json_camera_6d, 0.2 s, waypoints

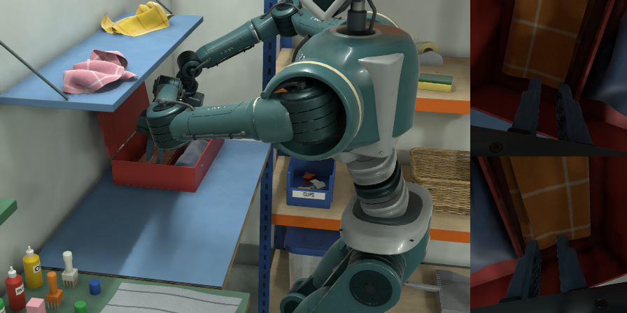R -168 -88 1915, -21 80 57, -96 -29 5, 18. L -213 1 1721, -23 81 55, 95 30 -5, 17. Base. Camera 799, 0 -91 -42
{"right": {"position": [-0.168, -0.088, 1.915], "rotation": [-0.206, 0.534, -0.820, -0.956, -0.287, 0.053], "gripper": 0.018}, "left": {"position": [-0.213, 0.001, 1.721], "rotation": [0.210, -0.508, 0.835, 0.951, 0.304, -0.055], "gripper": 0.017}, "base": [0.000, 0.000, 0.000]}

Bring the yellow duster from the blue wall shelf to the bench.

{"right": {"position": [-0.169, -0.105, 1.903], "rotation": [-0.222, 0.545, -0.809, -0.934, -0.357, 0.016], "gripper": 0.018}, "left": {"position": [-0.213, -0.017, 1.710], "rotation": [0.219, -0.500, 0.838, 0.928, 0.373, -0.019], "gripper": 0.017}, "base": [0.000, 0.000, 0.000]}
